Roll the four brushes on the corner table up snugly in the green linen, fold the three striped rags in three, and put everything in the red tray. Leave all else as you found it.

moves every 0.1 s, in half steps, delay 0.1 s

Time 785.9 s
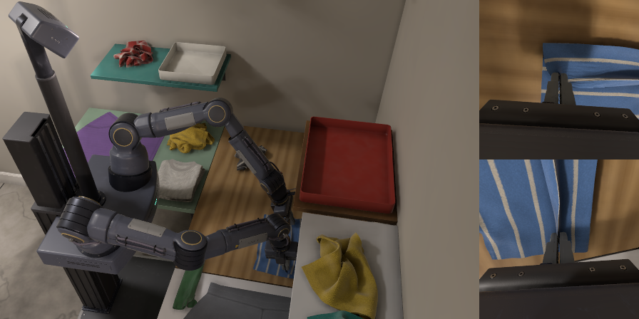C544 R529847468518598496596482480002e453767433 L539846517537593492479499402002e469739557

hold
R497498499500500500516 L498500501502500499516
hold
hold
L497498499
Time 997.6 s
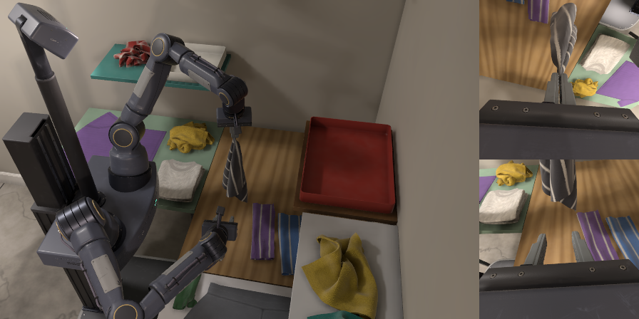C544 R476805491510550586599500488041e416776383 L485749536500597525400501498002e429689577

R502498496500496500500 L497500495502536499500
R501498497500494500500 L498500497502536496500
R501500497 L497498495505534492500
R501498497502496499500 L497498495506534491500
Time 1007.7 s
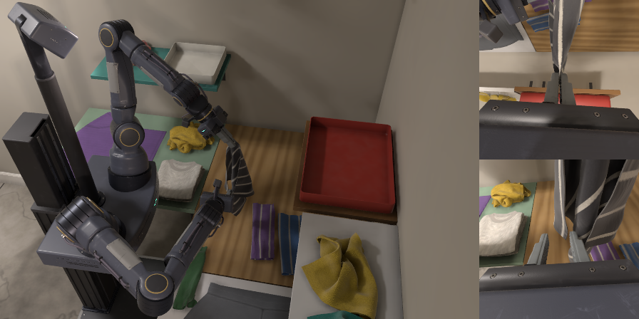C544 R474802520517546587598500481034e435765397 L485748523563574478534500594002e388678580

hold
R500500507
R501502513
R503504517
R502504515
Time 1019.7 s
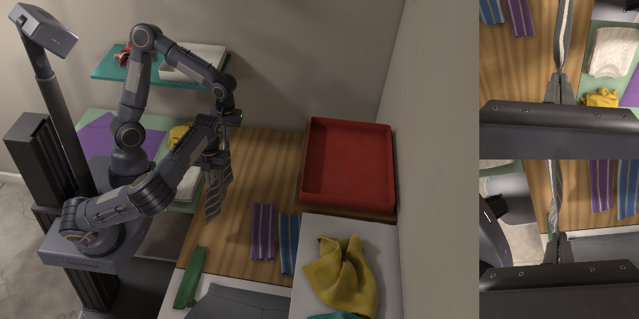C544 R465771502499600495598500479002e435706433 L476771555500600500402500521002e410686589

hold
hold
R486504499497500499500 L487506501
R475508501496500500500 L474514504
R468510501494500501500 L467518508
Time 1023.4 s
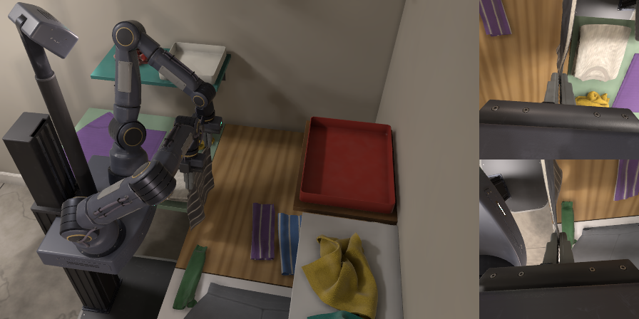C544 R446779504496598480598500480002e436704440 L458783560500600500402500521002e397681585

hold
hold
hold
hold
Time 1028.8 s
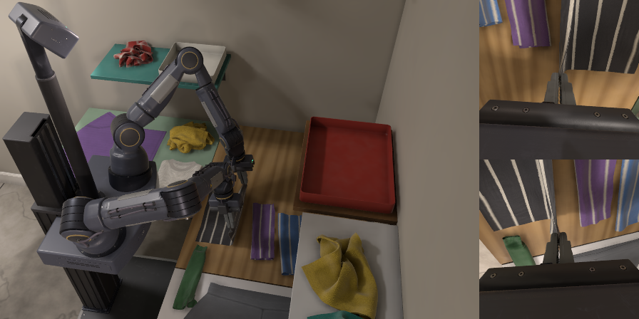C544 R481824496516596475596479480002e450728447 L493828554520598495404521520002e444710592

R512520493500500496500 L512520497501500497500
R510518494 L511516498500500496500
R509514495500500496500 L508514498
R504508495 L505508497
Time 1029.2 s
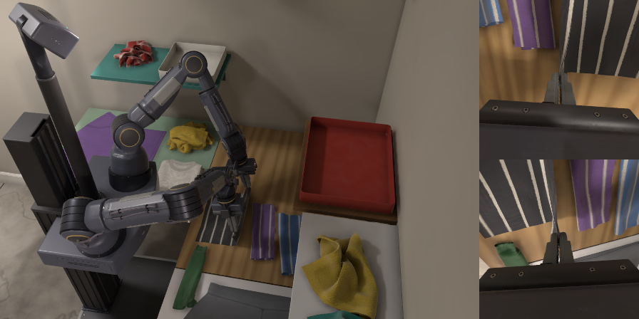C544 R484829496518595475595477480002e452731447 L496832553523597495405524520002e447714592

hold
L498498501
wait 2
R495502499 L496502500501498497500
R492508498502500496500 L491506501500498496500
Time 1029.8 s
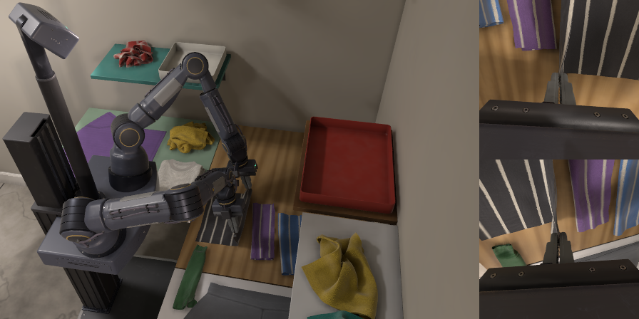C544 R484830495519595475595476480002e452732447 L496833553523597495405524520002e448715591

R487512498503500493500 L489508502500498496500
R486514497501500495500 L487510501500498496500
R486516499501500495500 L485512502501498495500
R486518499501500495500 L485512502501498495500
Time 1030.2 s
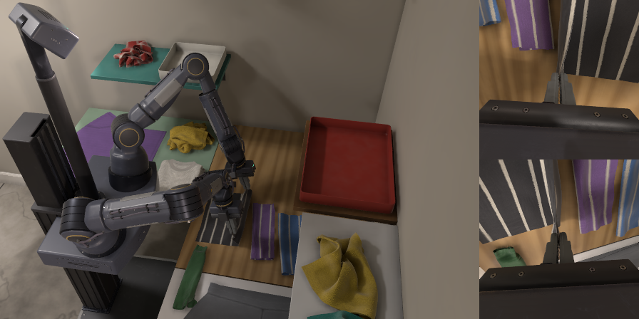C544 R482832496522595476594473480002e452732447 L494835553526596494406527519002e449714590

R485518498503498493500 L484514500499498494500
R486518497505496492500 L484516500499498494500
R485520498505494492500 L482518501499498494500
R485520498505494492500 L485516502500498493500e505520516
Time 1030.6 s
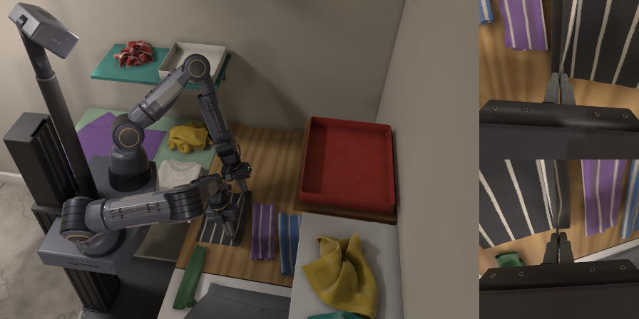C544 R479836496527594479593469481002e452733448 L491838553530595494407531517002e449716590

R485520498504494491500 L485516502500498493500
R486520497505496492500 L488514500500498493500
R488520500505496492500 L489514502500498493500
R490518499503496493500e504516500 L491514501500498493500
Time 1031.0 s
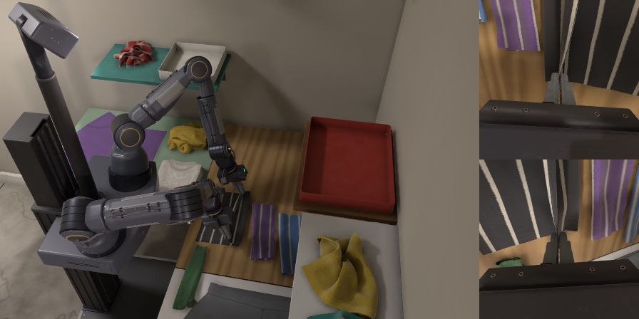C544 R477841496533593483592465484002e453734448 L489842553535594494408535516002e450721594

R492518498503496493500e505518497 L494514501500498493500
R493518497503498493500 L496512500499498494500
R493516497504498491500 L496510500499498494500
R493512497502496492500 L494510501500498493500
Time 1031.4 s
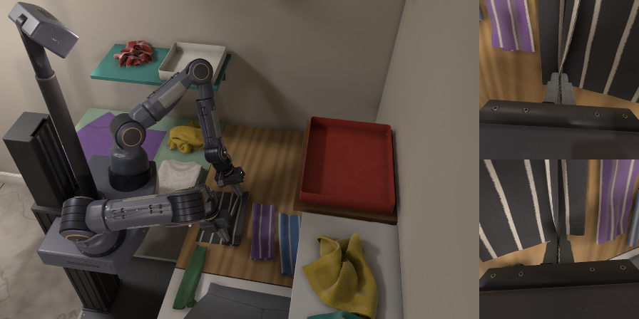C544 R475845496537592486591461485002e453737448 L488845553539592493409540515002e450727600

R496508498502498496500
R496504498
hold
hold
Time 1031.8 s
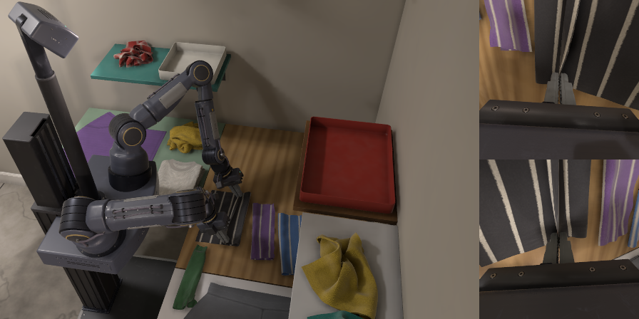C544 R475847496541590488589457486002e454738448 L487847554542591493410542514002e449731603

R499502498 L503498498
R501502497 L506498499501500502500
R502502496 L506498499
R502502496500500500510 L505498497501500502510
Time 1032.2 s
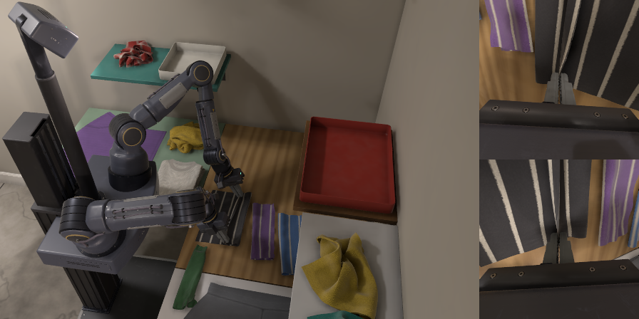C544 R475847496541590488589457486002e454738448 L488847553541591493410541515002e450730602

R501500497500500500507 L502498499499498503507
R496498498501500502516 L497496499500498504515
R495496499 L495496499500500504500
R495496499501500502500 L495496499502500503500
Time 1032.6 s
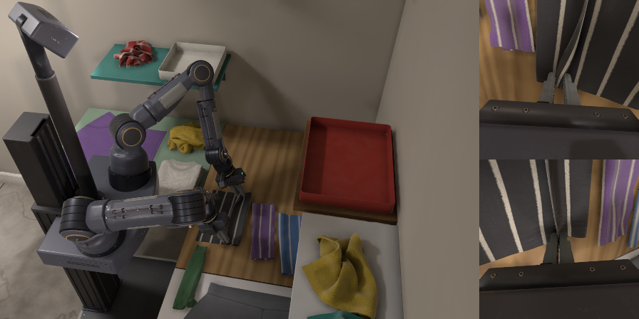C544 R475846496541591488590458486008e454738448 L488846553539592494409539514012e450729600

R497496499501500502500 L496496500501500502500
L497496499501500502500
R497498499501500502500 L495498499500500504500
R496498500502500503500 L493498500501500506500
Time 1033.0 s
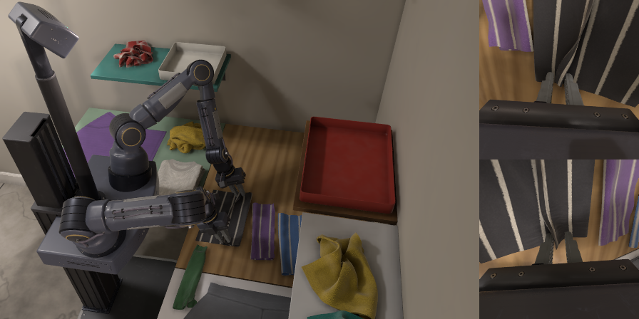C544 R475846496540591489590459486018e454738447 L488846554537593494408537514017e451727598

R491498501503500505500 L488500500501500509500
R487498501503498505500 L486498499502500511500
R484500500503498505500 L481498500502500511500
R482500501 L479498501502500508500
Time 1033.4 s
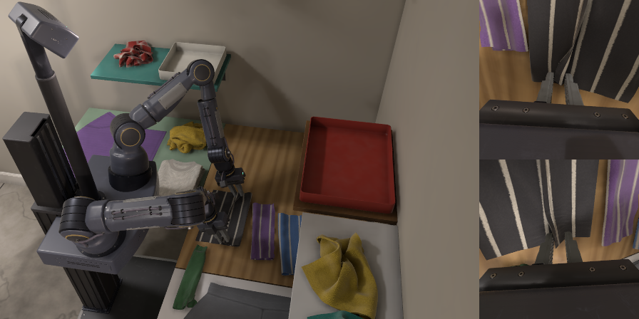C544 R473846497536593491592463486018e453737446 L486846554530595495406531514017e452724594

R480498502502500503500 L476498503502500508500
R480498502505498504500 L474498504501500509500
R479498501505498504500 L474498504502500511500
R479498501503500505500 L475498501502500511500
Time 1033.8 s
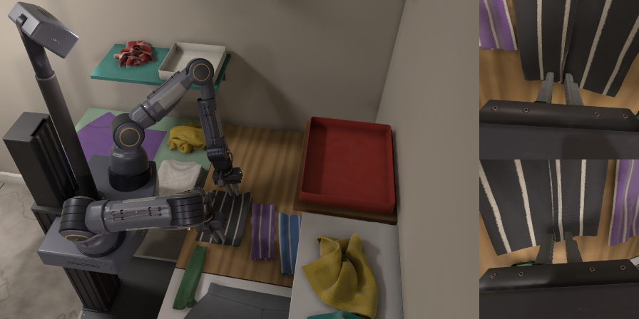C544 R469846497534594493593466485018e453737445 L481846555524597496404524514017e452721592

R482496501502500503500 L478500502502502508500
R482496501503500505503 L480500502502502508503
R482494501502500508500 L480494502502500511500
R484490500503500512504 L484488500502500511504
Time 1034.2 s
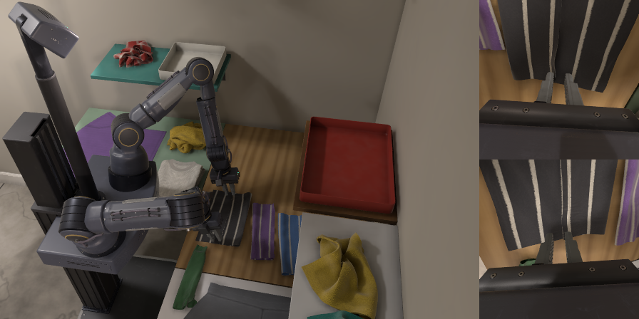C544 R466846498530595495594470485018e453736444 L477846555517598497403517516017e452718589

R484484500503500512500 L484486500502500508500e495482484
R485480502502500515504 L484482500502500508505e492482491
R485480502502500515500 L482480501501500509500e490484499
R485480502503500512505 L482478501501500509504
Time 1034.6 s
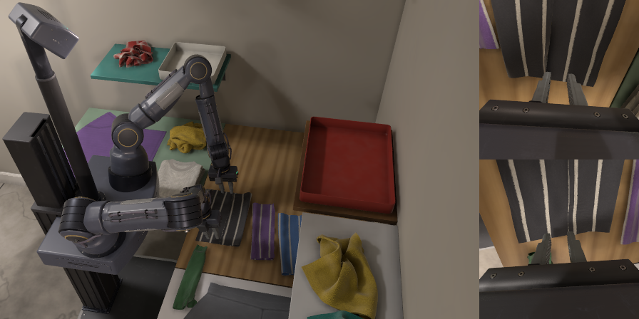C544 R463842498520598497597479485026e452734441 L474843556511599499402511516026e451714586

R483480503503500512500 L482478501501500506500
R481480504502500515504 L482478501501500506505
R483480506502500515500 L482478501501500506500
R484480505501500513505 L482478501501500506504
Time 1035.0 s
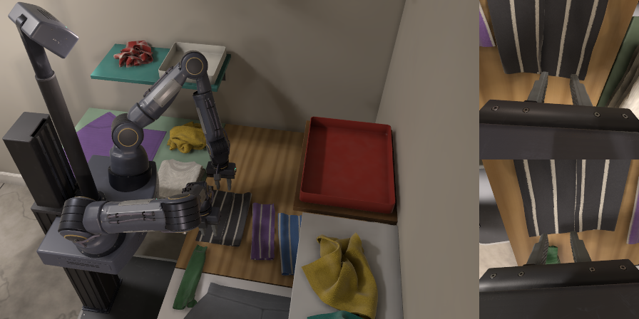C544 R459838499510599498598490484035e451732438 L470838556505600499401505516035e448711587

R488482503503500512500 L485478502501500506500
R488484503503500512500 L487482501501500509500
hold
L497496499
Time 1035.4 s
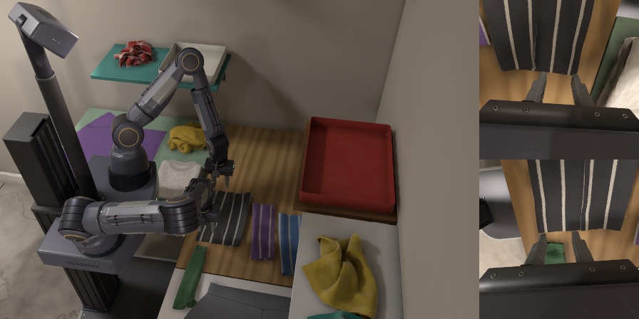C544 R457835500501600500599499484040e450732436 L468834557500600500401500516039e445708589

R499498498501500502500
hold
R497500499500500500500
R497500499
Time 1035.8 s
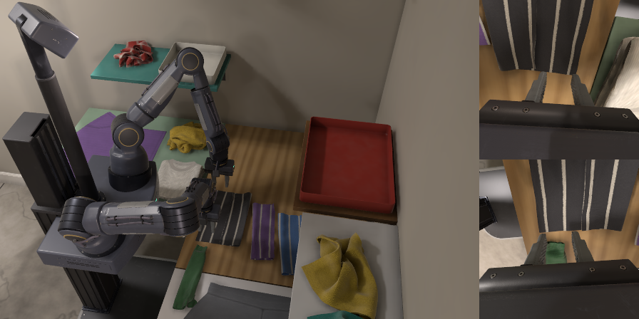C544 R457834500500600500599500484040e450732435 L468834557500600500401500516039e444708590

R497502499 L496502500
R491512501500502500500 L491512501
R482524501500504500500 L485524502500504500500
R480530502500504500500 L483528503
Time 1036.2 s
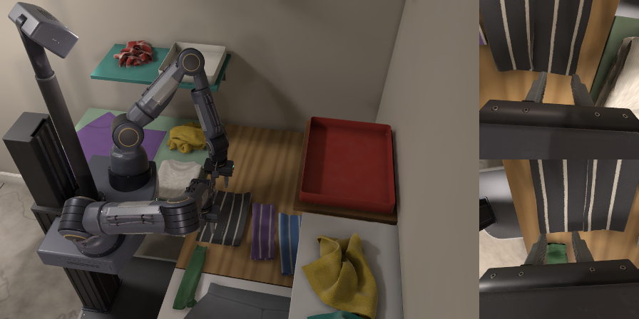C544 R456836500500600500599500483040e451733436 L467836557500600500401500516039e445709589

R479530504500504500500e508524509 L481530504500504500500
R479530504500504500500 L483530503502506499500
R479530501500504500500 L483528503502506499500
R488520500 L489520502
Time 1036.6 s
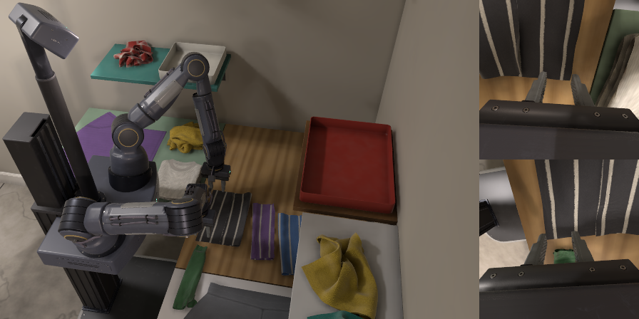C544 R452843501500600500598500480040e452737438 L463843558500600500402500520039e449713588

R493514500 L494514501
R497510499 L499510498
R499510498 L499508498
R500508500 L500508500
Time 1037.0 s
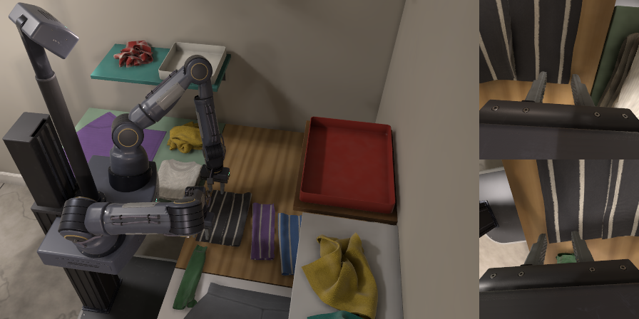C544 R451847501500600500598500480040e453739440 L463846558500600500402500521039e451715587

R500508500 L498510501
R497510499 L497510499
R497510499 L499508498
L499504498
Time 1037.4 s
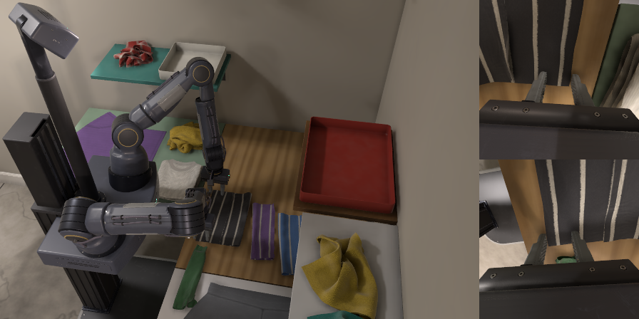C544 R451849501500600500598500480040e453741441 L463849558500600500402500521039e453717586

hold
hold
R499502498500502500497 L499500498500500500497
R501502497500502500496 L501500497
L501502497500500500496
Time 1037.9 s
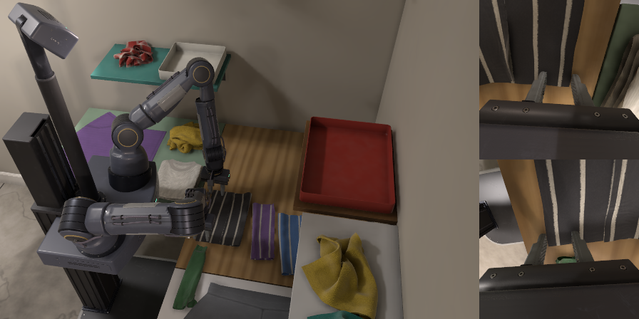C544 R451849501500600500598500479040e453741441 L463849558500600500402500521039e453717586

R503502498500500500496 L501500497
L501500497500500500496
R502502496500500500496
R502502496 L502500499500500500496
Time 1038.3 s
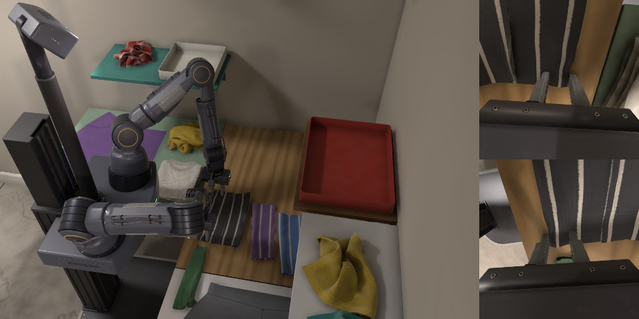C544 R452849501500600500598500479029e453741441 L463849558500600500402500520031e453718586

R503504498502500499496
R503504498 L502502499500500500497
R502502496500500500497
R503504498 L503500498500500500497
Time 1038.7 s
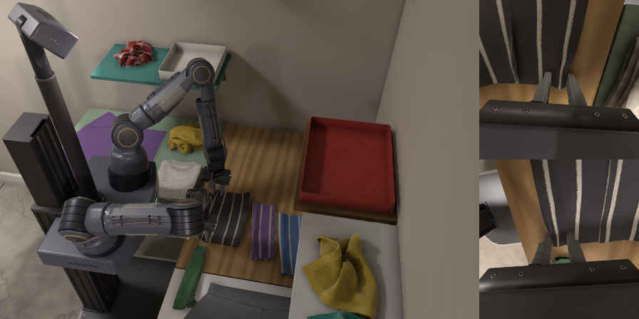C544 R452849501500600501598500479022e453741440 L464849558500600500402500520024e453718586

R503504498499500498497
R502502496 L502502499500500500497
R502502496500500500497 L502500499
L502500499500500500497
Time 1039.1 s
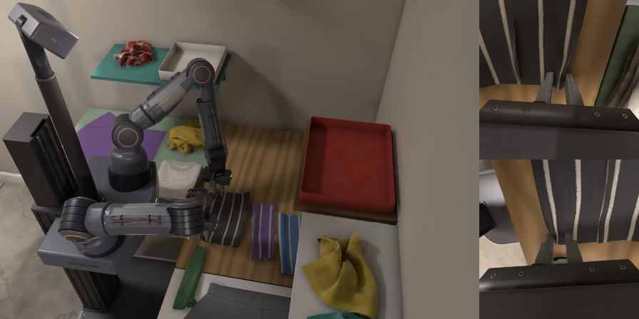C544 R453849501500600500598500479016e453741440 L465849558500600500402500521018e453718586

R503502498500500500496 L502502499
L502500499500500500497
R502502496
hold
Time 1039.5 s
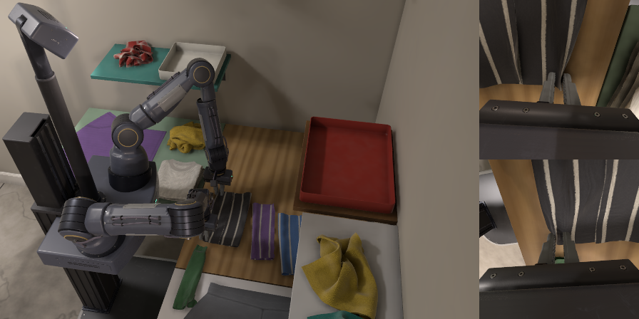C544 R453849501500600500598500480012e453741440 L466849558500600500402500521012e453718586

hold
hold
R499502498500500500497 L499500498500500500497
R499500498 L499498498
L497498499500500500497
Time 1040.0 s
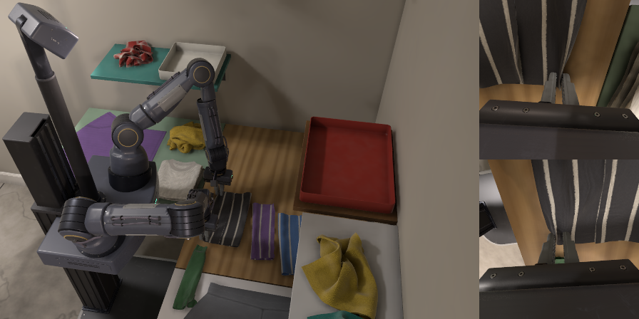C544 R454849501500600500598500480012e453741440 L466849558500600500402500521009e453718586

R499500498500500500497
L497500499500500500504
hold
R497500499499502498497 L497498499500500500497
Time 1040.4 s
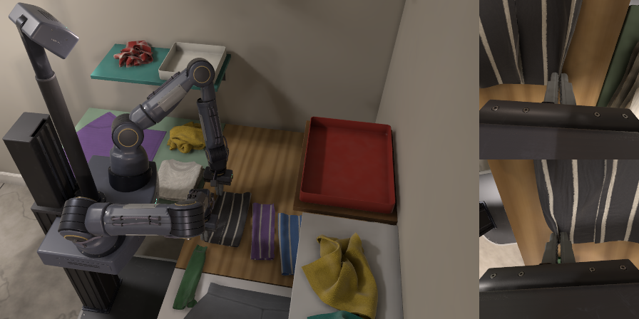C544 R454849501500600500598500480004e453741440 L466849558500600500402500521003e453718586

hold
R499500498500500500500 L497500499500500500497
hold
hold
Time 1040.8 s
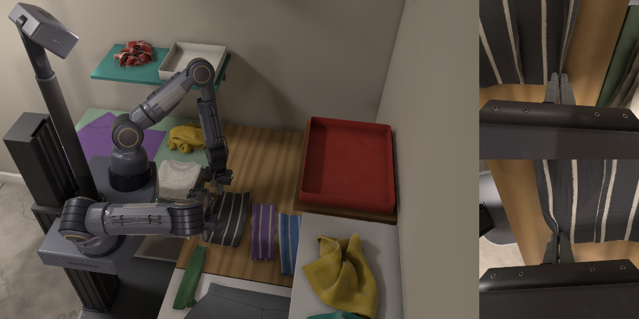C544 R454849501500600500598500479002e453741440 L466849558500600500402500521002e453718587

R497500499500500500506
L499500498500500500506
hold
hold
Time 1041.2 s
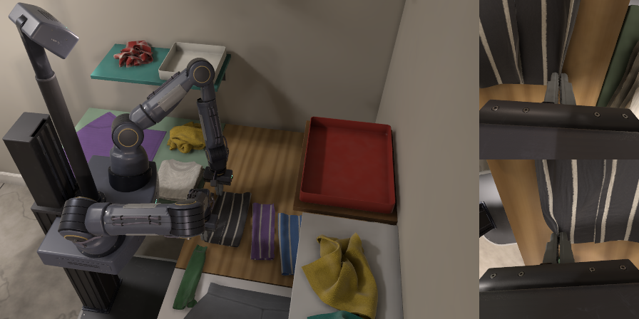C544 R454849501500600500598500479002e453741440 L466849558500600500402500521002e453718587

hold
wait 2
R501492497 L500490500
R503482498 L502480499
R506474499 L506474499
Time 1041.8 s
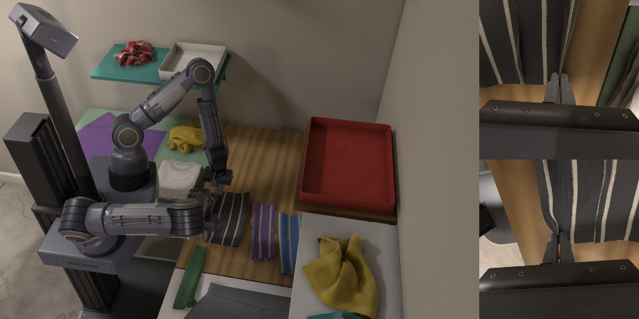C544 R454848501500600500598500479003e453740440 L466848558500600500402500521002e453718587

R506472499e495490489 L509472499
R512472497501500502500 L512472497501500502500
R516476495501500506500 L516476495502500503500
R520478495501500506500 L519478493501500506500
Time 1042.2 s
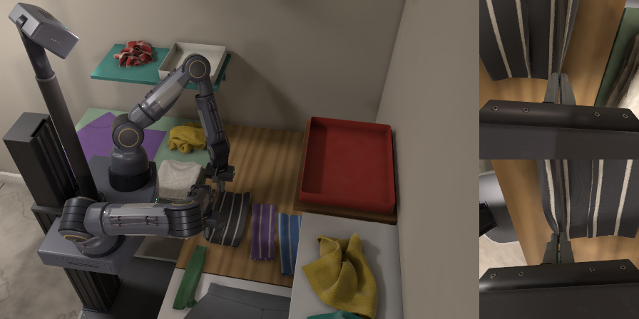C544 R456843500500600500598500479003e452738437 L468843557499600500402499521002e449714589

R524480493501500506500 L522480494502500508500
R525484492502500511500 L525484494503500510500
R528488492503500512500 L526488493503500512500
R528492492503500512500 L528492492503500512500
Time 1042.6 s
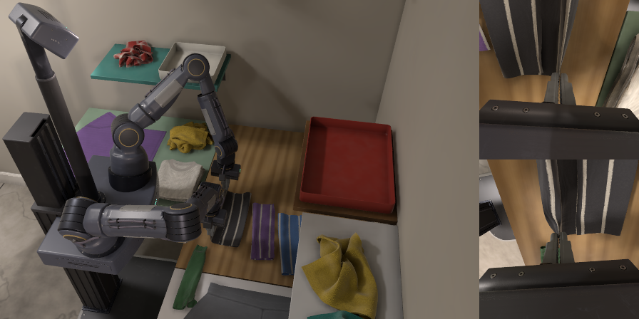C544 R461839499493600502598507479003e451738434 L473839556494600502402493521002e449715590

R531494493504500514500 L531494493504500514500
R530500491502500515500 L533500492504500514500
R530504491502500515500 L533504492502500515500
R530508491504500514500 L528508492503500517500
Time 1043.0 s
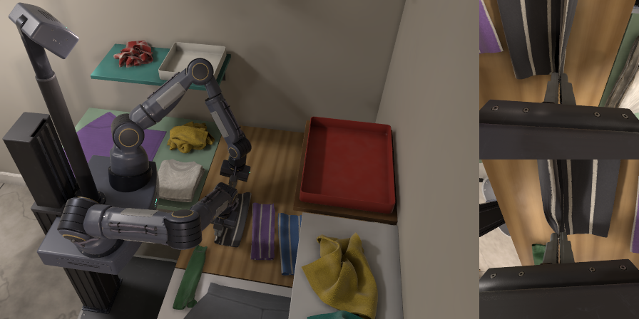C544 R468838498483598504596517480003e452742432 L480838555483599504404483520002e453720589

R528512492504500514500 L525510492505500516500
R522514494504500514500 L522512494505500511500
R520514495503500512500 L519514496503500510500
R517518497502498511500 L515518498502498511500
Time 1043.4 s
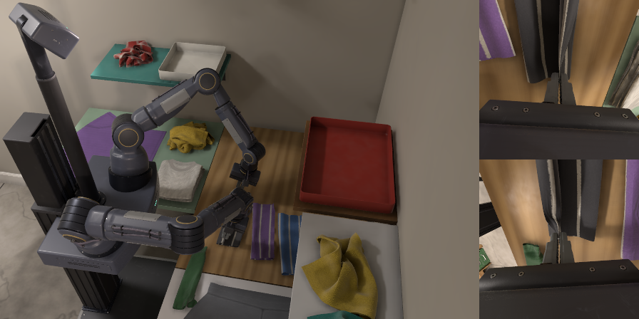C544 R474840497472596506594529480003e453750433 L486840553472596506406471520002e459728585

R515520498501498509500e507542515 L513520499502498511500
R515518498501498509500e505538516 L511518498503498510500e517540490
R512516497501498509500 L510514497502498508500e514538489
R504510500501500506500 L504510500501500506500
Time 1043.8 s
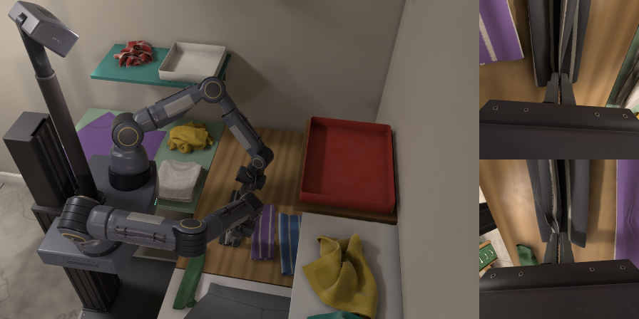C544 R478844496465593507591536482003e454757436 L489844553464593507409464518002e463736583

hold
hold
hold
R501498497499500498510 L499496498499500498510
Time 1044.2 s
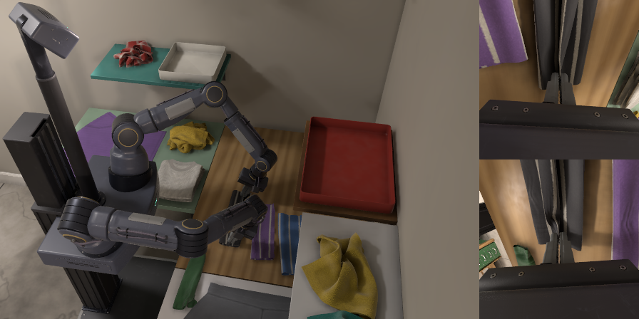C544 R479846496462592508590539482003e455759437 L490846553462592507410461518002e464739582

R501496497501500497515 L501494497499500498515
R502494499 L502494499501500497500
R501494497499500498500 L502496499
L501496497
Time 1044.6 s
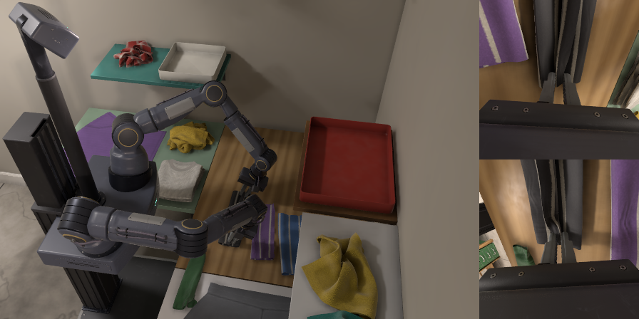C544 R480845496463593508591538482014e455759437 L490845553463593507409462518017e464738582

R499498498 L499498498499500498500
R500500500500500496500 L501498497500500496500
R502498499499500491500 L503498498498500492500
R507498496499500491500 L508496498498500489500
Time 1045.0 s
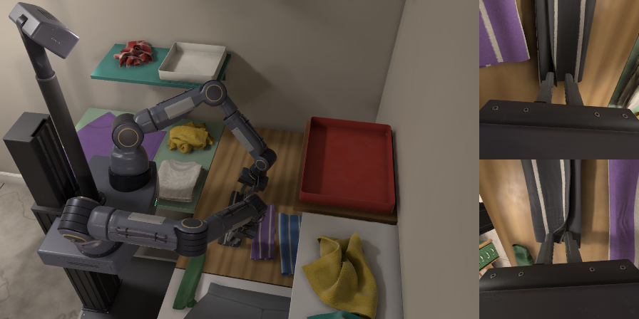C544 R480845496464593507591536482018e455758437 L491845553464593507409464518017e463738582

R511498495499500491500 L511498498498500489500
R514498496498500489500 L514498496499500491500
R517498497498500489500 L516498495498500492500
R520498495498500492500 L519498493498500492500
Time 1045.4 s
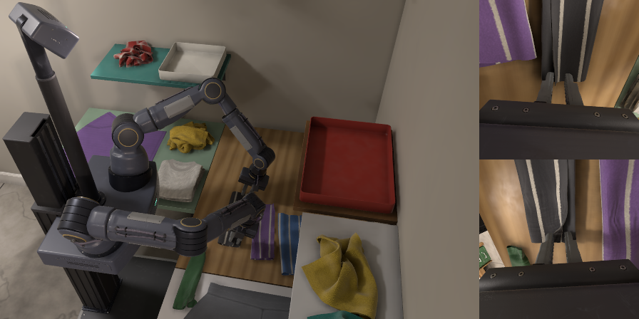C544 R483845495471596506594530482018e454756436 L494845552471595506406470518017e463736583

R520498495498500492500 L520498495498500489500
R519498493498500489500 L520498495498500489500
R517498494498500489500 L519496496498500489500
R516498495498500489500 L516496495499500491500
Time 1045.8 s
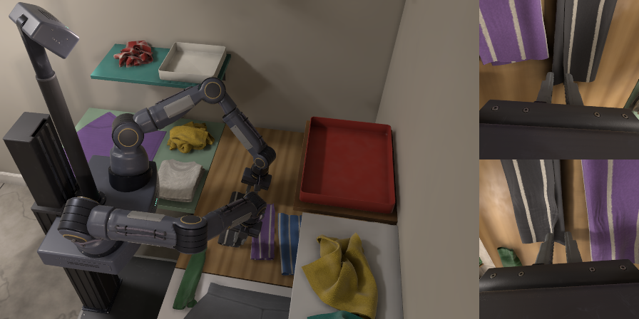C544 R487845494477597504595523481018e455754437 L498845551477597504404477519017e463735582

R516496495499500491503 L515496493499500491503
R516492495498500489500 L514492496498500489500
R513488494497500488504 L512486497497500488504
R508480498497500488500 L510480497497500488500
